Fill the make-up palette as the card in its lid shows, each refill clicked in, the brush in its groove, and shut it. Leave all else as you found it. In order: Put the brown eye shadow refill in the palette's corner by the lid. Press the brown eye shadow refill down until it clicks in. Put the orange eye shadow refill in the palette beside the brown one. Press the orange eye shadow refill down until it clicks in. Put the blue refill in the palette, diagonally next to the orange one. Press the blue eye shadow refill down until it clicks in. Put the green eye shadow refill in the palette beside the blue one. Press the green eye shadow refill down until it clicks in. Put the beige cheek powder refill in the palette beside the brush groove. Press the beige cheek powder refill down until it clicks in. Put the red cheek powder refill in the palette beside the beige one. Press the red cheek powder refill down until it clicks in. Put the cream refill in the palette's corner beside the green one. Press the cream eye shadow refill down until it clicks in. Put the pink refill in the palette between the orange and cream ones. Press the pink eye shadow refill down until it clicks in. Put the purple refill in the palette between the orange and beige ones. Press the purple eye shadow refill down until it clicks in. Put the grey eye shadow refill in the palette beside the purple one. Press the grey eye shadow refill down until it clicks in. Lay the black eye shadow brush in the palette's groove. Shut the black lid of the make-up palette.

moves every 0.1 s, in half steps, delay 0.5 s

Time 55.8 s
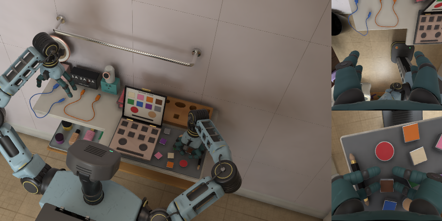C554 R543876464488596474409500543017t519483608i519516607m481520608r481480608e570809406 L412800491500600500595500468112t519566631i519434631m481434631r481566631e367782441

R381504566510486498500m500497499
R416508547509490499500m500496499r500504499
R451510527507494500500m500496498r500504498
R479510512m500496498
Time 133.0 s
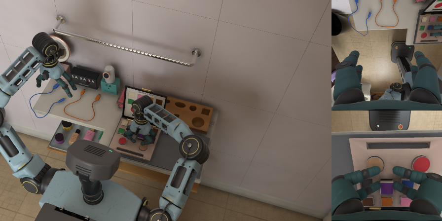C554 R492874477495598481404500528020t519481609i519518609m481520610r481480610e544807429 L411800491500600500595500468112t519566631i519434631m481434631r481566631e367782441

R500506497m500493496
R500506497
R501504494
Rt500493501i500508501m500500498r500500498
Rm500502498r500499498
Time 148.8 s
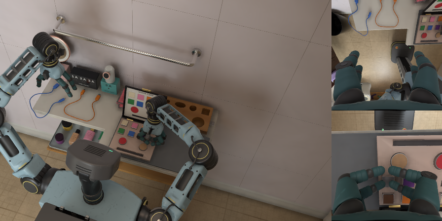C554 R506872474494597477404500527005t519489609i519510609m481513615r481488615e553808424 L411800492500600500595500468112t519566631i519434631m481434631r481566631e368782441

R648502457520496493500t500499500e568514394
R639502461517494493500m500500499
R616504467514496495500
R589506474511496495500
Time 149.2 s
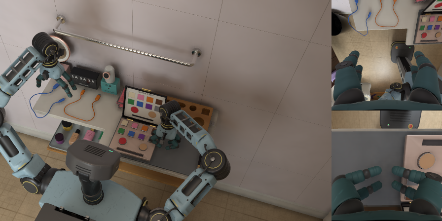C554 R526872469496599485403499526018t519483609i519517609m481518611r481482610e566808411 L411800491500600500595500468112t519566631i519434631m481434631r481566631e367782441

R559510483
R532512490
R514512495502500499500
R503508498
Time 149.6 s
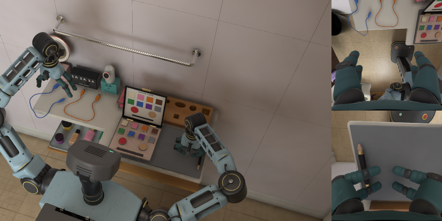C554 R551872463498600497403499523020t519482609i519518609m481518609r481482609e578812393 L412800491500600500595500468112t519566631i519434631m481434631r481566631e368782441

hold
hold
R499500498
hold
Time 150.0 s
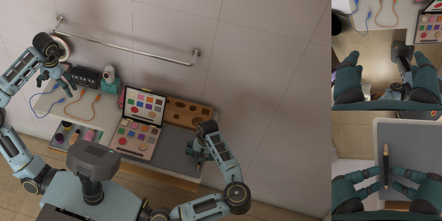C554 R559875461500600500402500522020t519482609i519518609m481518609r481482609e580814387 L412800491500600500595500468112t519566631i519434631m481434631r481566631e368782441

hold
R499510498
R499522498
R499524498
R499518498t500505500i500495500m500495500r500505500
hold
R499504498t500505500i500495500m500495500r500505500
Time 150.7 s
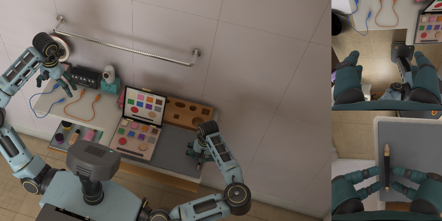C554 R559875461500600500402500522020t519482609i519518609m481518609r481482609e580815387 L412800491500600500595500468112t519566631i519434631m481434631r481566631e368782441

Rt500505500i500495500m500495500r500505500
Rt500501499i500498499m500498499r500502499
Rt500502498i500496497m500496497r500504497
R499496498
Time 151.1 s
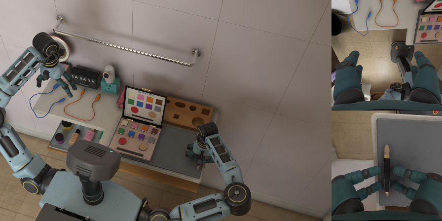C554 R559879461500600500402500522016t519484609i519516609m481516609r481484609e580816388 L412800491500600500595500468112t519566631i519434631m481434631r481566631e368782441

R496484498500498500500i500497498m500497498r500503498
R490470500500494500500m500498499
R474466498500486500500
R456470499500476500500
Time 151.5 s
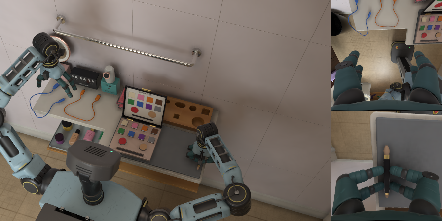C554 R559879461500600500402500522008t519488609i519512609m481512609r481488609e580816388 L412800491500600500595500468112t519566631i519434631m481434631r481566631e368782441

R430478498500460500500e487478524
R405486500500446500500
R378492500500430500500
R357496502500418500500
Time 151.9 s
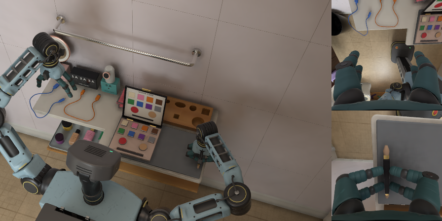C554 R557876461500600500402500518007t519488608i519512608m481512608r481488608e580815388 L412800491500600500595500468112t519566631i519434631m481434631r481566631e368782441

R341498504500410500500
R334500506501404502500e439478594
R332500508500404503500e427480598
R336500507500408503500
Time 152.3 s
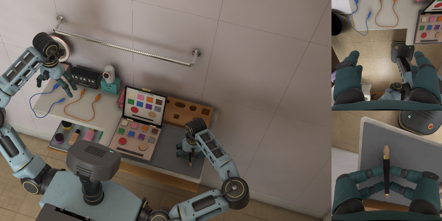C554 R542873461500600500401500487007t519488608i519512608m481512608r481488608e577811394 L412800491500600500595500468112t519566631i519434631m481434631r481566631e368782441

R352500508500418503500
R371500507500430503500
R400502507501446504500
R427504504502460503500
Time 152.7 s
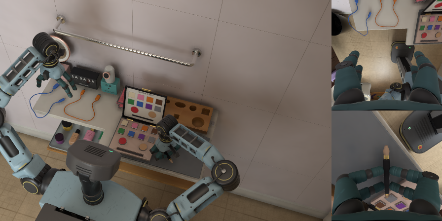C554 R513872463501600500424501435007t519488608i519512608m481512608r481488608e567807410 L412800491500600500595500468112t519566631i519434631m481434631r481566631e368782441

R455508502502474503500
R476510500501486502500
R490510500
R497508500
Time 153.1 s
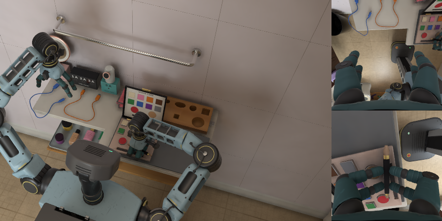C554 R489873464501600499461500408007t519488608i519512608m481512608r481488608e552806424 L411800491500600500595500468112t519566631i519434631m481434631r481566631e368782441

R502504499
hold
hold
hold
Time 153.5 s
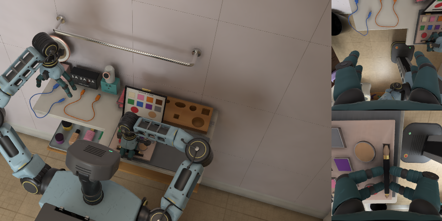C554 R482874465500600500472500404007t519488608i519512608m481512608r481488608e548807427 L411800491500600500595500468112t519566631i519434631m481434631r481566631e368782441

R502504496
R505506497
R505506497
Ri500498499r500502499
R500502497t500501500i500499500m500499500r500501500
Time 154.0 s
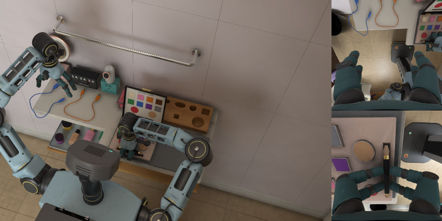C554 R482875465500600500472500404007t519488608i519512608m481512608r481488608e548808427 L411800491500600500595500468112t519566631i519434631m481434631r481566631e368782441

Rt500499500i500501500m500501500r500499500
R500500497t500497500i500503500m500503500r500497500
Rt500495500i500505500m500505500r500495500
hold
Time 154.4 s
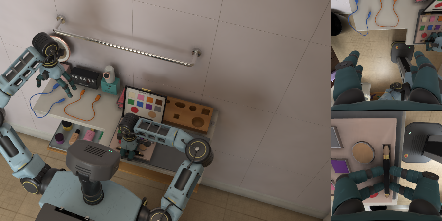C554 R483876465500600500472500404007t519488608i519512608m481512608r481488608e548808427 L411800491500600500595500468112t519566631i519434631m481434631r481566631e368782441

hold
Ri500502500r500498500
Rt500499500m500501500
hold
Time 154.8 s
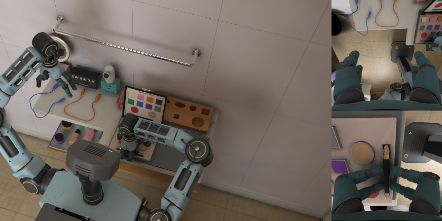C554 R483876465500600500472500404013t519485608i519514609m481514609r481486609e548808427 L411800491500600500595500468112t519566631i519434631m481434631r481566631e368782441

hold
R500494497
R500488497
R500484497
R500482497
R500464497504500499500
R502442499506500498500
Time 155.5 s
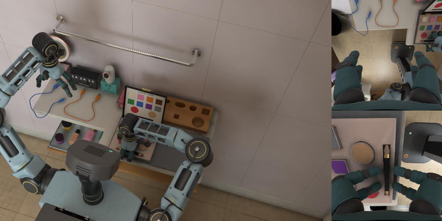C554 R483876464500600500472500404019t519482609i519518609m481518609r481482609e548808427 L411800491500600500595500468112t519566631i519434631m481434631r481566631e368782441

R504408509510500498500
R508380526512500496500t500494500i500506500m500506500r500494500
R518354561515500494500t500484509i500517509m500518509r500483509
R527344594518500495500t500480517i500522518m500523518r500478518
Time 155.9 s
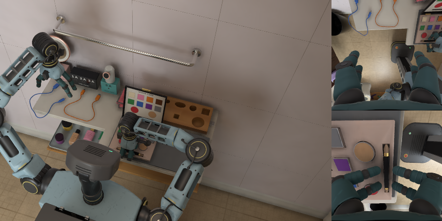C554 R483872464500600501472501404019t519482609i519518609m481518609r481482609e548807426 L411800491500600500595500468112t519566631i519434631m481434631r481566631e368782441

R537354630520500493500t500485515e440460505
R545376652523500494500t500490509i500511510m500511510r500489510
R548418659526500492500t500495504i500505504
R547460650529500492500
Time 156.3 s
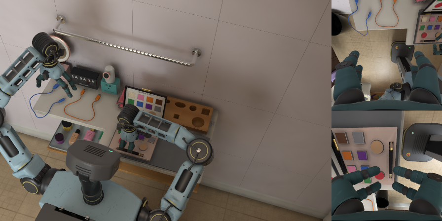C554 R484852470502600508472508404031t519476611i519523611m481523611r481477611e547799423 L411800491500600500595500468112t519566631i519434631m481434631r481566631e368782441

R539504622528500491500
R531534590526500492500
R518552553523500494500
R510560525520500493500
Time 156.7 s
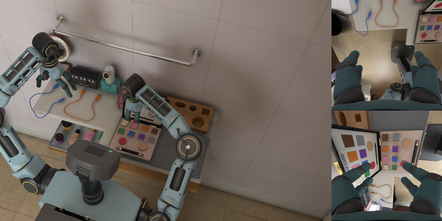C554 R491830496505598520473520406066t519459627i519541627m481542627r481459627e534794426 L411800491500600500595500468112t519566631i519434631m481434631r481566631e367782441

R503554505515500497500
R500542493510500498500
R499524491
R500514493504500499500
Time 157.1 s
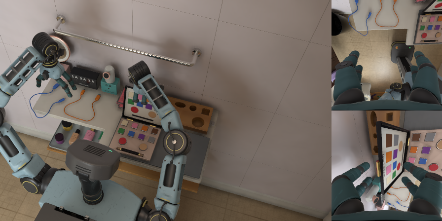C554 R497833514510594533474535410068t519458628i519542627m481542627r481458627e529799431 L411800492500600500595500468112t519566631i519434631m481434631r481566631e367782441

hold
hold
hold
hold
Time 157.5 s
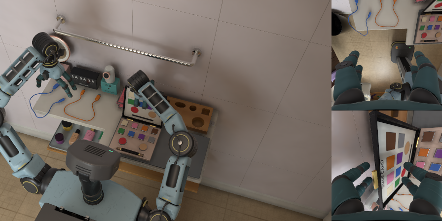C554 R497841515511591540475542413068t519458628i519542627m481542627r481458627e534800430 L411800491500600500595500468112t519566631i519434631m481434631r481566631e367782441

hold
R502498496
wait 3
R494496475498500501500
R487494450497500500500
R485488437496500501500
R484482435491500501500
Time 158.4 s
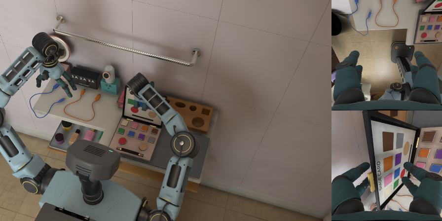C554 R497842514512591541475542413068t519458628i519542627m481542627r481458627e535800430 L411800491500600500595500468112t519566631i519434631m481434631r481566631e367782441

R482478429488500504500
R478478420486500505500
R473484406483500504500
R471494396482500505500e518480477
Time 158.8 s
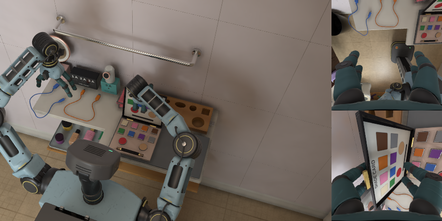C554 R495841508512591540475541413068t519458628i519542627m481542627r481458627e538798427 L411800491500600500595500468112t519566631i519434631m481434631r481566631e367782441

R468510388479500505500
R469524385477500506500
R469542390477500506500
R473554399477500506500
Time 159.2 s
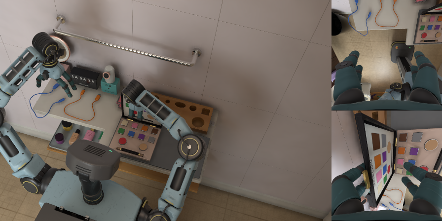C554 R491838494509594533474534410068t519458628i519542627m481542627r481458627e541795424 L411800492500600500595500468112t519566631i519434631m481434631r481566631e367782441

R477566411479500508500
R481574423479500508500
R485576440480500507500
R488572455483500504500
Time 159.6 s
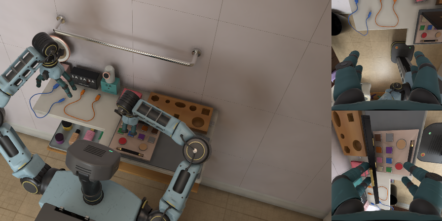C554 R485842474506597521473522406068t519458628i519542627m481542627r481458627e545793420 L411800491500600500595500468112t519566631i519434631m481434631r481566631e367782441

R493562469486500505500
R494552477488500504500
R497544485
R498540490494500502500
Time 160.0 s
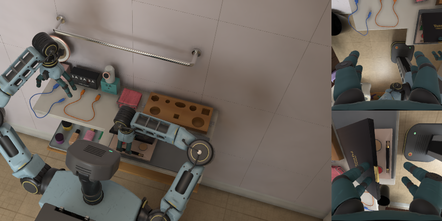C554 R481855460503600509472510404068t519458628i519542627m481542627r481458627e548797421 L411800491500600500595500468112t519566631i519434631m481434631r481566631e367782441

R500534493e499510506
R502528496
hold
Rt500501500
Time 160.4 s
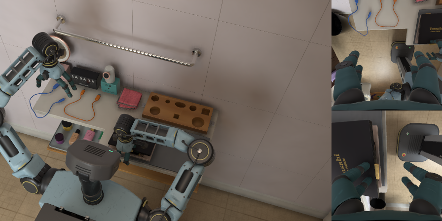C554 R480865455501600502472502404068t519458628i519542627m481542627r481458627e549801424 L411800491500600500595500468112t519566631i519434631m481434631r481566631e367782441

R502510499
hold
Rr500500501
R502504496t500501501
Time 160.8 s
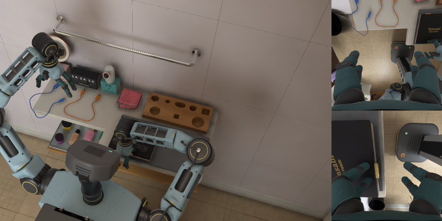C554 R479869455501600502472502404069t519457627i519542627m481542627r481458627e549802424 L411800491500600500595500468112t519566631i519434631m481434631r481566631e367782441

R503490498
R502472499t500496505i500505504m500506504r500494505
R500450497t500485504i500513504m500513504r500485504
R499436491498500501500t500487503m500512503r500487503
R499426484t500492500
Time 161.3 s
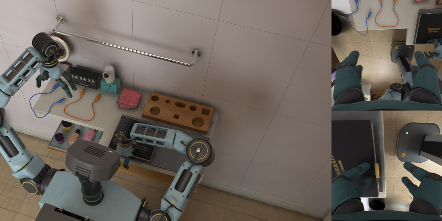C554 R479870455501600502472502404068t519458627i519542627m481542627r481458627e549802424 L411800491500600500595500468112t519566631i519434631m481434631r481566631e368782441

R496422476r500498500
R493420469
R490426461
R490438461
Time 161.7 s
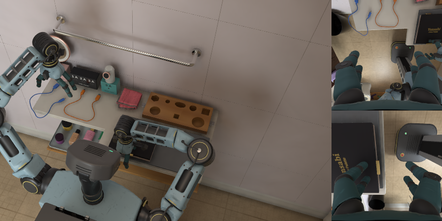C554 R479862454500600501472501404090t519446632i519552631m481552631r481447631e549800423 L411800491500600500595500468112t519566631i519434631m481434631r481566631e368782441

R490452465
R493468473
R496480481
hold
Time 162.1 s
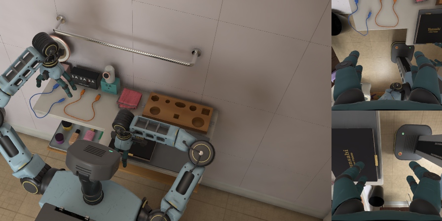C554 R478848450500600501472500404095t519444631i519555631m481555631r481445631e549795419 L411800491500600500595500468112t519566631i519434631m481434631r481566631e368782441

hold
hold
hold
hold
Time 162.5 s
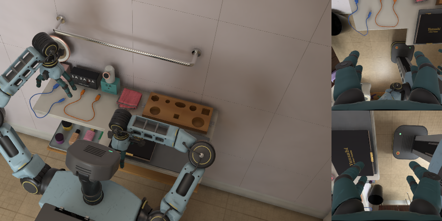C554 R477841445500600500472500404095t519444631i519555631m481555631r481445631e548791417 L411800491500600500595500468112t519566631i519434631m481434631r481566631e368782441

hold
hold
hold
hold
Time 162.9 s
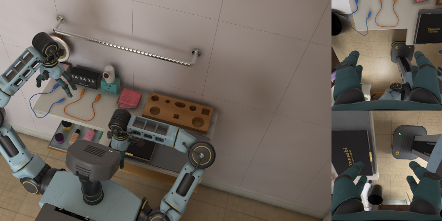C554 R477841444500600500472500404095t519444631i519555631m481555631r481445631e548791417 L411800491500600500595500468112t519566631i519434631m481434631r481566631e368782441

hold
hold
hold
hold
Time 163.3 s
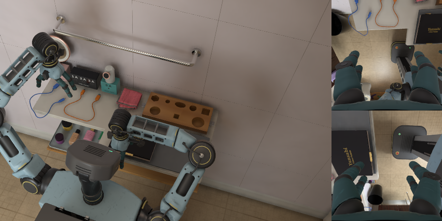C554 R477841444500600500472500404095t519444631i519555631m481555631r481445631e548791417 L411800491500600500595500468112t519566631i519434631m481434631r481566631e368782441

done
